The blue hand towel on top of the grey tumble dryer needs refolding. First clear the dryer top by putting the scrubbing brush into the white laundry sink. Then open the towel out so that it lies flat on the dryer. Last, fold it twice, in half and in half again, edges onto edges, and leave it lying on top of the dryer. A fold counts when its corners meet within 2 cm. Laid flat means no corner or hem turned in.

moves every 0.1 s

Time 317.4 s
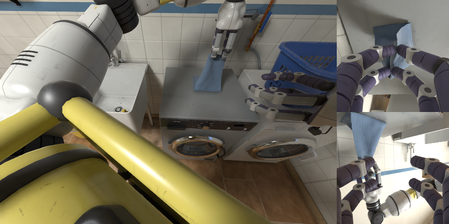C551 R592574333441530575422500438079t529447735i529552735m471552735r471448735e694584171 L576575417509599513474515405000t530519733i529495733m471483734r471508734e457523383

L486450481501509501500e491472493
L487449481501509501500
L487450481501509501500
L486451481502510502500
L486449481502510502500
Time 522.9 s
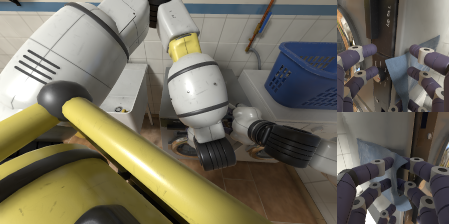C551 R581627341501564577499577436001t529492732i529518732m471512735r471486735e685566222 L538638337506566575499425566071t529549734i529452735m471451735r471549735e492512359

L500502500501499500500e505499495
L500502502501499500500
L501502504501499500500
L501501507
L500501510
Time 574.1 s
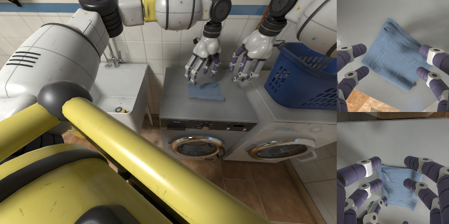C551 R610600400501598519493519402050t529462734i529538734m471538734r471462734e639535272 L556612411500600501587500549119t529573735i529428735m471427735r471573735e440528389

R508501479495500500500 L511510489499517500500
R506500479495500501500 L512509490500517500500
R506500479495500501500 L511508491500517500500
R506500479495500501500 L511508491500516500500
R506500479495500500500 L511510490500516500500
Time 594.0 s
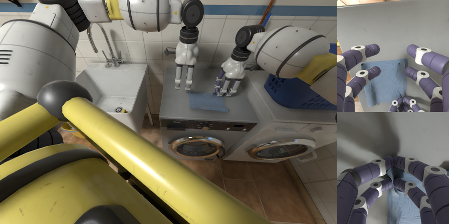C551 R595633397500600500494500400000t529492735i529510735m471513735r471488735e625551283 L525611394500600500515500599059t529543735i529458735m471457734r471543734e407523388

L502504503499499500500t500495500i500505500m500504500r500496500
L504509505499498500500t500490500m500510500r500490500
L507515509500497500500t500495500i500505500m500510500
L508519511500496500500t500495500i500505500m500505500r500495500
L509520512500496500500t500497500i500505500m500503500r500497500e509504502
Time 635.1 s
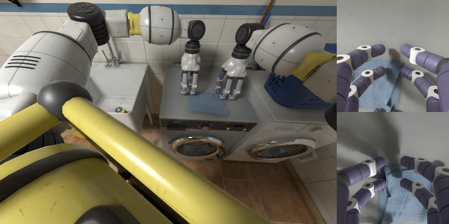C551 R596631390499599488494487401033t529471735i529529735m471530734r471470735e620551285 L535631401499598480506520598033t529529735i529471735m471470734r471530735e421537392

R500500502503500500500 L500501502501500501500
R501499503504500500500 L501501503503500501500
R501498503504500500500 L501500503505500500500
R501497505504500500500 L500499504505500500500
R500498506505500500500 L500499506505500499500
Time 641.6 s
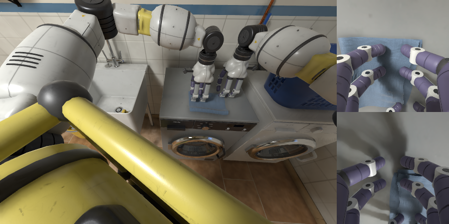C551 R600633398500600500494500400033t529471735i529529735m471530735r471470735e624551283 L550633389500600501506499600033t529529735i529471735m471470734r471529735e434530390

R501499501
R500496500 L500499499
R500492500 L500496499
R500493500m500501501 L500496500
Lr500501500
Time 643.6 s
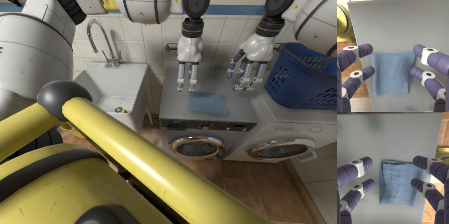C551 R603600383501600502494502400090t529442735i529558735m471557735r471443735e640533271 L525600382501600501513499599090t529557735i529442735m471443734r471557735e406517386

R504480484 L476479494499502502500
R503485488 L482484496
R502491492 L488490497
R501497497 L495496499
hold
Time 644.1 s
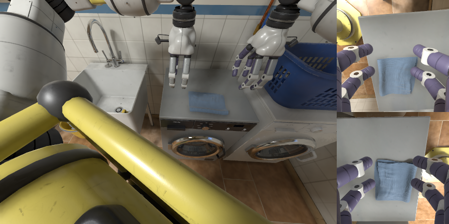C551 R604593377500600501494501400090t529442735i529558735m471557735r471443735e643529267 L517593380501600500515499599090t529557735i529442735m471443734r471557735e398515384

L500501501499501501500
hold
L500500500
R500500500
hold
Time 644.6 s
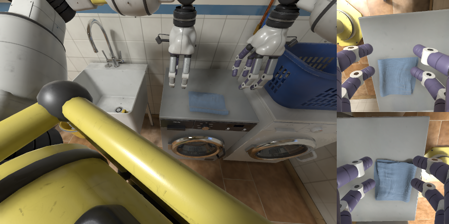C551 R604593377500600500494500400090t529442735i529558735m471557735r471443735e642529267 L517593380500600500516500599090t529557735i529442735m471443734r471557735e399515384

hold
hold
hold
hold
hold
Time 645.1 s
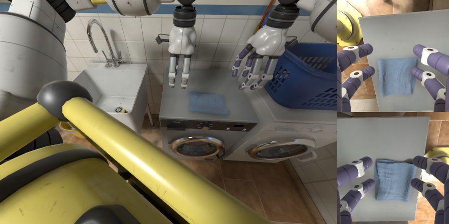C551 R604593377500600500494500400090t529442735i529558735m471557735r471443735e643529267 L517593380500600500516500599090t529557735i529442735m471443734r471557735e399515384

hold
hold
hold
hold
hold
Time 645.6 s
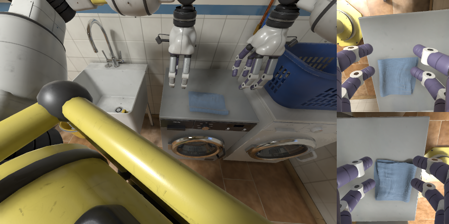C551 R604593377500600500494500400090t529442735i529558735m471557735r471443735e643529267 L517593380500600500516500599090t529557735i529442735m471443734r471557735e399515384

done
